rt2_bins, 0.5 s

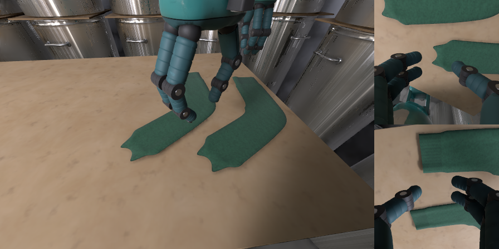R 380 -476 917, 0 0 -100, -78 62 0, 39, tips 0 -29 146, 12 27 147, -12 27 147. L 278 -178 922, 0 0 -100, -7 -100 0, 39, tips 0 28 146, 12 -27 146, -12 -27 147. Base. Head -42 45. Camera 169 -54 1036, 53 -47 -71, -67 -74 0

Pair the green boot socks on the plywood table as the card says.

0 109 113 98 128 128 126 178 128 128 128 128 128 128 128 128 128 101 101 98 127 128 122 177 128 128 128 128 128 128 128 128 128 128 128 128 128 128
